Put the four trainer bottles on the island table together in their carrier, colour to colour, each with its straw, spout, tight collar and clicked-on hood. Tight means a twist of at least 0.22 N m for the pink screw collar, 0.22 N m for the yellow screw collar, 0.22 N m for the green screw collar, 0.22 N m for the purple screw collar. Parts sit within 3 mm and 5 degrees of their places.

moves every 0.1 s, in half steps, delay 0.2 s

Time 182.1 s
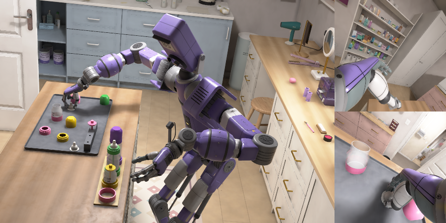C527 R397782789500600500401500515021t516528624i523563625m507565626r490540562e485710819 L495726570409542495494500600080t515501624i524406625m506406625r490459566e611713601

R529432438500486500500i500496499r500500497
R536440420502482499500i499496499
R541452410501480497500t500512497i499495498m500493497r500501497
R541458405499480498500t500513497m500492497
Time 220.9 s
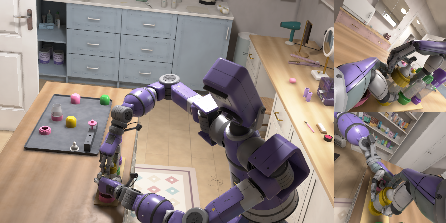C527 R469765626500600500460500408058t514510625i524582626m506583625r490540566e523705704 L469776624501531595600500499049t515485624i524421626m506421625r490457556e552752535

R500500500500506500500
R500500500500512500500t500499500i500495500m500495500
R498502501500536500500t500499500i500498500m500495500
R500502500500562500500i500500499m500495500
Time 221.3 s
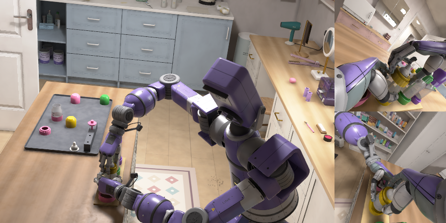C527 R469765626500600500456500410051t515512625i524578626m506578626r490540566e524704704 L469776624501531595600500499049t515485624i524421626m506421625r490457556e552752535

R502500499500578500500t501503500i500499500m500499500
R502500499500582500500t501512499i499495499m500496498r500500498
R500502500500586500500t501519497i499491499m500492497r500500497
R498502501500594500500t502520497i499490499m500489497
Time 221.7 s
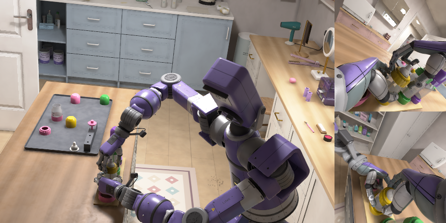C527 R469765626500600500417501445050t515513625i524577625m506577626r490540566e524704705 L469776625501531595600500499049t515485624i524421626m506421625r490457556e552752535

R500502500500604500500t502520497i499488499m500487497r500500497
R499502498500610500500i499488498r500500497
R499502498502608499500e417532420
R502502499504598498500t502521497i499489498r500500497
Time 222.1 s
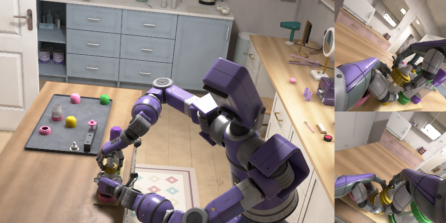C527 R469765626500600499401500516047t515514624i524575626m506576625r490540562e512710696 L469776624501531595600500499049t515485624i524421626m506421625r490457556e552752535

R502502499504578498500
R502502499501568497500i499490498r500501497e460512445
R502502499501554497500e468490455
R504502498501530497500
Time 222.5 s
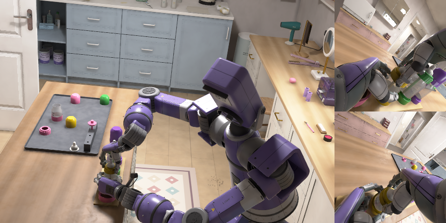C527 R468765626499600499430500572047t514514624i524575625m506576625r490540558e500714682 L469776624501531595600500499049t515485624i524421626m506421625r490457556e552752535

Rr500501499
R502502499501500497500
hold
R501502497501498497500t502513498i499494499m500493498
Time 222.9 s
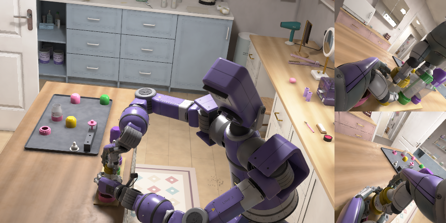C527 R468765626499600500440500580047t514514624i524575625m506576625r490542557e498713679 L469776624501531595600500499049t515485624i524421625m506421625r490457556e552752535

R502502499501494497500t500502500i500499500m500499500
R502500499499492498500t500499500i500501500m500501500
R502500499500490500500t500498500i500501500m500501500
R502502499500474500500t500498500i500501500m500501500
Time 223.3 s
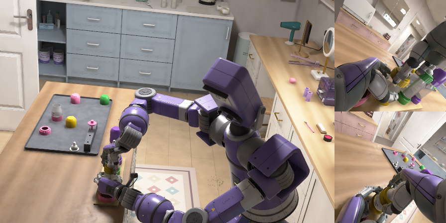C527 R469765626500600500438500578050t515513625i524577625m507578626r490542557e499712679 L469776624501531595600500499049t515485624i524422625m506421625r490457556e552752535

R500502500499438498500t499497500i500502500m500502500
R500500500499406498500t500496500i500505500m500505500r500499503
R501498502500394500500t500499500r500499505
R501498502498390501500r500498506
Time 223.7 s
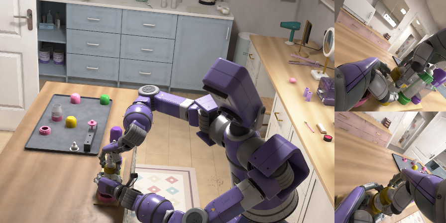C527 R469766626501600500411501546055t514510625i524580625m506581626r490542557e505711688 L469776624501531595600500499049t515485624i524421626m506421625r490457556e552752535

R500500500498390501500m500500499r500499506
R500500500498396501500m500499500 Lt504464490i498519496
R499498503498404501500r500500503
R499498503498414501500
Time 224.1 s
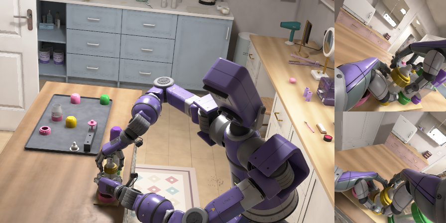C527 R469766626501600501405501467058t515510625i524583625m506583625r490540565e521706702 L469776624501531595600500499049t515485624i524421625m506421625r490457556e552752535

R498498501498418501500t500501500i499500500
R496498502497422499500
R496498502497426499500
R497498499498454501500
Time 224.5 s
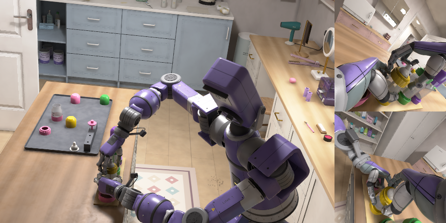C527 R469765626500600501448501414057t515511625i523583625m506583625r490540566e525704705 L469776624501531595600500499049t515485624i523421625m506421625r490457556e552752535

hold
R500500500500498500500
hold
hold
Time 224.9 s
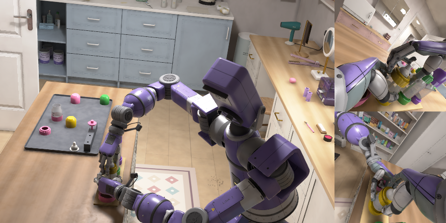C527 R469765626500600500461500408057t515511625i523583625m506583625r490540566e523705704 L469776624501531595600500499049t515485624i523421625m506421625r490457556e552752535

R500500500500502500500t500502500i500497500m500497500
R500500500500506500500t500505500i500495500m500495500
R500500500500506500500m500495500
R500500500500510500500t500499500i500495500m500495500
R500502500500536500500i500495500m500494500
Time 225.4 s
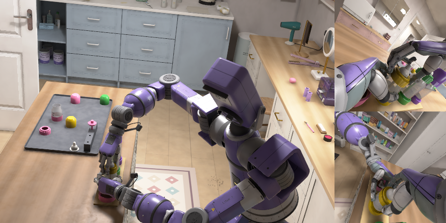C527 R469765626500600500458500409052t514512625i523580625m506579626r490540566e524704704 L469776624501531595600500499049t515485624i523421625m506421625r490457556e552752535

R501502502500564500500t501499500i500495500m500500499
R503502501500578500500t501508499i500499499m500498499
R502502499500584500500t502515498i500496499m500494498r500500498
R497500499500586500500t502521497i499492499m499490498r500500497
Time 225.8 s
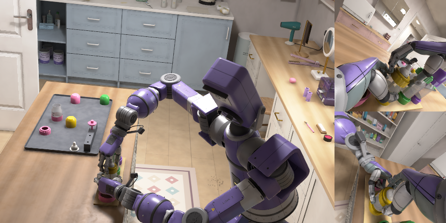C527 R469765626500600501426501433050t514512624i524576625m507578625r490540566e525704705 L469776625501531595600500499049t515485624i523421625m506421625r490457556e552752535

R497500499500592500500i499490498m499489497
R499500498500602500500t501520497i499489498m499487497r500500497
R500500500500610500500i499489498r500500497
R500502500500612500500e419536419
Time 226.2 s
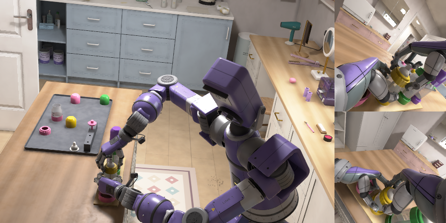C527 R469766626501600500400501495047t515514624i524575625m506577625r490540563e516708699 L469776625501531595600500499049t515485624i523422625m506421625r490457556e552752535

R500502500502598499500r500500497
R502500499504578498500
R504502498503566497500t502521497r500501497e458512441
R502500499501554497500e468488453
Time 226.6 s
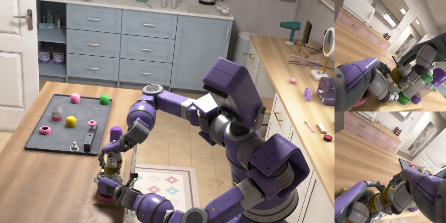C527 R468766626499600499422500563047t514514624i524575625m506577625r490540559e503714684 L469776624501531595600500499049t515485624i523422625m506421625r490457556e552752535

R501500497502530499500
Rr500501499
hold
hold
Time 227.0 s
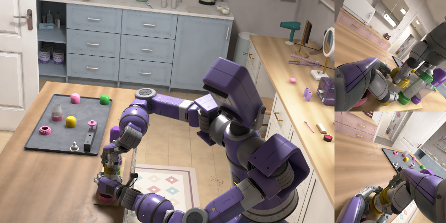C527 R468766626499600500440499580047t515514624i524575625m506577625r490541557e498713678 L469776624501531595600500499049t515485624i523422625m506421625r490457556e552752535

R502500499499496498500t501513498i499494499m500493498
R502500499499492498500t500502500i500499500m500499500
R502500499499490498500t500499500i500501500m500501500
R502500499499484498500t499498500i500501500m500501500
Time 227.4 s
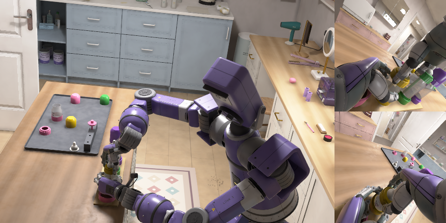C527 R468766626499600500439499579047t515514624i524576625m506577625r490542557e499713679 L469776624501531595600500499049t515485624i523422625m506421625r490457556e552752535

R500500500499450498500t499498500i500501500m500501500
R500500500500412500500t499497500i500502500m500502500
R501500502500394500500t500496500i500503500m500504500
R501500502498390501500t500498500 Lt502463490
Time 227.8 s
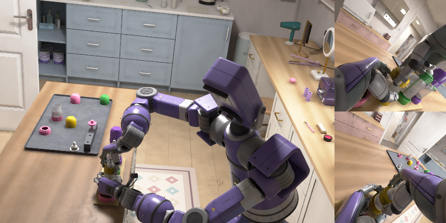C527 R468766626501600500420500560052t515512624i524579625m506579625r490542557e504711687 L469776624501530595600500499049t516485624i523422625m506421625r490457556e552752535

R500498500498392501500i500502500r500499502
R500498500498394501500t500501500i500502500r500499505
R500498500498400501500r500499505
R499500503498410501500r500499506e539490527
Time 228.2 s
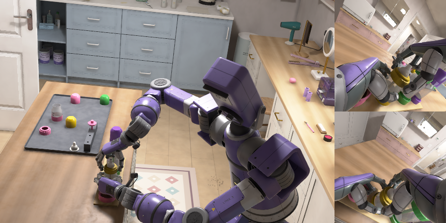C527 R469766626501600501404501474058t515509624i524582625m506583625r490541559e520706702 L469776624501531595600500499049t515485624i523422625m506421625r490457556e552752535

R497500503497418499500r500500505
R496498502497418499500t500501500
R498496501498422501500r500500502
R497498499498446501500
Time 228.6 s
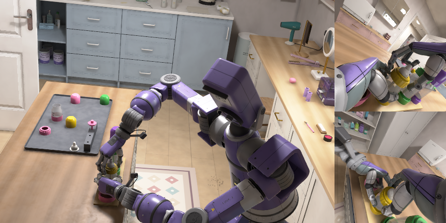C527 R469766626501600501434501425058t515510624i524582625m506583625r490540565e525705705 L469776624501531595600500499049t515485624i523422625m506421625r490457556e552752534

R497500499498476501500
hold
hold
R500500500500504500500t500501500i500499500m500499500
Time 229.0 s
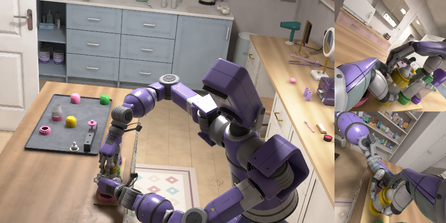C527 R469766626500600500461500408057t515511624i524582625m506583625r490540566e523705704 L469776624501531595600500499049t515485624i523422625m506421625r490457556e552752534

R500500500500506500500t500505500i500495500m500495500
R500500500500506500500
R500500500500512500500t501500500i500495500m500495500
R500500500500536500500i500495500m500495500
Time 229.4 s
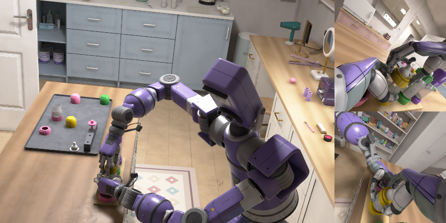C527 R469766626500600500459500409053t515512624i524580625m506580625r490540566e524705704 L469776624501531595600500499049t515485624i523422625m506421625r490457556e552752534

R500502500501562497500t501499500i500495500m500495500
R500502500500576500500t501509499i499498500m500497499
R500502500500580500500t501524496i499492498m500491497r500500497
R500500500500570500500t503536492i498485497m500485495
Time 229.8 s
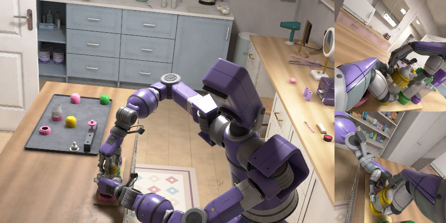C527 R469766626501600501431501427050t515511624i524575625m506576626r490540566e525704705 L469776625501531595600500499049t515485624i523422625m506421625r490457556e552752534

R498500501498552501500t503535491i498483496m500483494r500500497
R500500500499540503500t504536490i498481496m500481494r500500497
R500500500500534500500r500500497
R500498500502534499500
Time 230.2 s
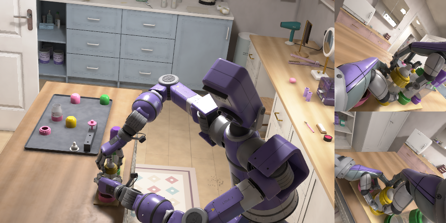C527 R469766626500600500406500465046t514515624i524576625m506576625r490540563e522706703 L469776624501531595600500499049t515485624i523422625m506421625r490457556e552752534

R499500498502534499500m499481494r500501497
R499500498500534500500
R500500500500532500500e473502481
R500500500500532500500t504536490r500501498
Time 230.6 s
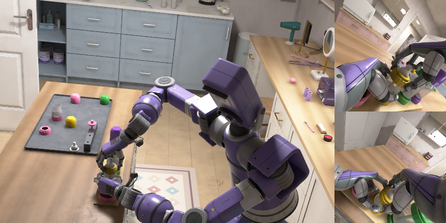C527 R469766626500600500400500494046t514515624i525575625m506576625r490541559e517708699 L469776624501531595600500499049t515485624i523422625m506421625r490457556e552752534

R500500500500534500500
R500502500502534499500
R500500500502532499500r500501499
R500500500500532500500
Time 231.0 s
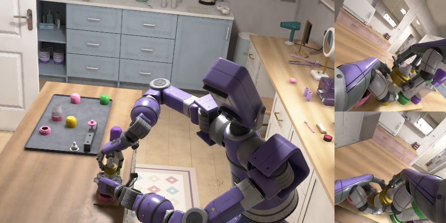C527 R469766626500600500401500516046t514515624i525575625m506576625r490542557e511709695 L469776624501530595600500499049t515485624i523422625m506421625r490457556e552752535

R500500500500534500500
R500500500500534500500
R499500498500532500500t508536490
R500500500502534499500 L497502499500498500500
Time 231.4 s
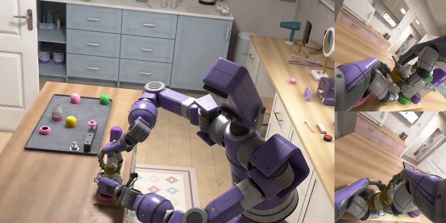C527 R469766626500600500408500539046t512515624i525575625m506576625r490543556e506711690 L469776624501531595600500499049t515485624i524422625m506421625r490457556e552752535

R500500500502534499500e476502469
R500500500500530500500
R500500500500520500500t512536490m499480494
R502500499499516498500
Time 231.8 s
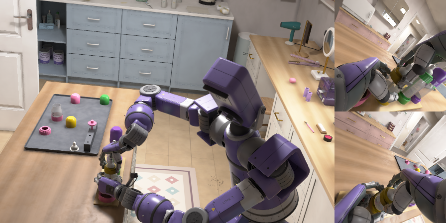C527 R469766626500600500420500560046t510515624i525575625m507577625r490543556e502711684 L469776624501531595600500499049t514485624i524422625m506421625r490457556e552752535

R500500500499514498500t514536490i496482496
R500500500500500500500 L500500500500500500500
Rt516536490
Lt505464490
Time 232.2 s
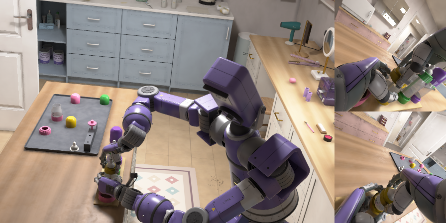C527 R469766626500600500425500567046t509515624i525574625m507577625r490543556e501712683 L469776624502531595600499498049t514485624i524421626m506421626r490457556e552752535

hold
hold
hold
Rt515537489i497481495
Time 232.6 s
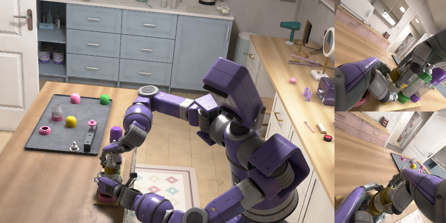C527 R469766626499600500423500564046t512515624i525575625m506577625r490543556e501712683 L469776624503531595600499497049t514484624i524421626m506420626r490457556e552752535

Le507510506
Le510516509
Rt508519497i498490498m499490497 Lt503481497i499510499m500510498
R500498500t499500500i499500500m500500501 L499500498t500501500i500501500m500501500
R500496500t500499500i500501500m500501500 L498500496i500499500m500499500
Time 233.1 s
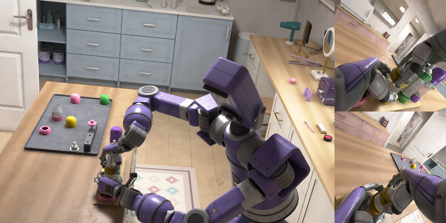C527 R469766626499600500423500564046t512514624i525575625m506576625r490543556e501712683 L469776624503531595600499497049t514484624i524421626m506420626r490457556e554754537

Rt500499500i500502500m500502500 Lt500502500i500499500m500499500
Rt501499500i500503500m500502500 Lt500501500i500498500m500498500
Rt501498500i500503500m500502500 Lt500502500i500497500m500497500
R500490500t502493500i499508500m500507500r500499504 L500498489t501509500i500492500m500493500r500502504
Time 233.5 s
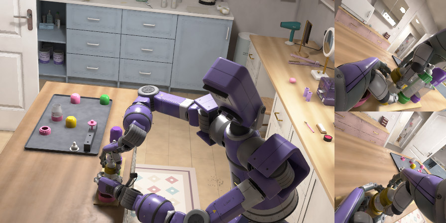C527 R469765626500600500424500565051t511512624i525577625m506579626r490543556e501712683 L469776624502531595600500498054t513487624i524419626m506418626r490457556e554754536

R500472500t503491500i499511500m500511500r500499505 L500492474t501513500i500488499m500488499r500501505
R500450500t503494500i499509500r500499505 L499482451t501512500i500489499m500489499r500501505
R499430498t502498500m500504500r500499505 L500470426i500494500m500494499r500501505
R500418500r500499505e497460499 L502458410t501502500r500501505
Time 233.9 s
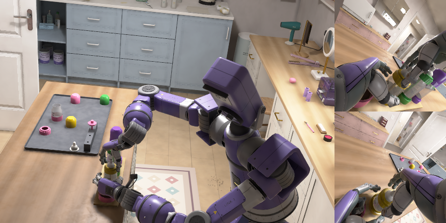C527 R469759626499600500424500565069t514504624i524588625m506589626r490542561e501710683 L469774619502531595600500498077t514499624i524407625m507407626r490458561e555753532

R500414500r500499504e498434496 L506450411r500501504
R500418500 L515452410500496500500i500501500
R500432500 L527462413499486498500
R500456500 L532472420499478498500
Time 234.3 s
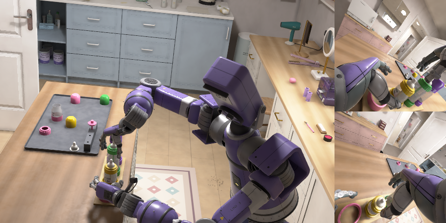C527 R469741626499600500424500565070t515504624i524589625m506589626r490540566e501699683 L470764599500531595600500500081t515501624i524405626m507405625r490459566e560749516

R500476500t500501500e504468500 L537474426499476498500e550474421
L538478435501478497500e564516452
L541478427501474497500
L546474412499470498500
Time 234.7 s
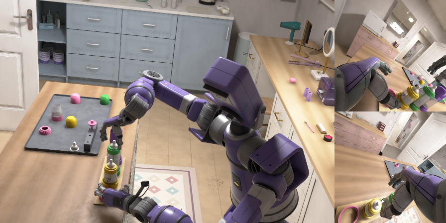C527 R469735626500600500424500565070t515505624i524589625m506589626r490540566e502693683 L477759582484532593599498517080t515501624i524406626m507405625r490459566e571745500

L550478406497468499500
L550476406497470499500
L548476411499470498500
L548478411499472498500e581494475
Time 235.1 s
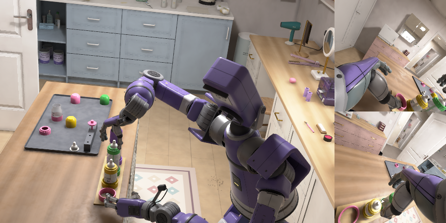C527 R469735626500600500424500565069t515505624i524589625m506589626r490540566e502693683 L487753562463534587592498540080t515501624i524406626m507405625r490459566e592752495

L547478409499474498500e579482472
L547478409499474498500e576476475
L549476408499472498500
L547476409499472498500
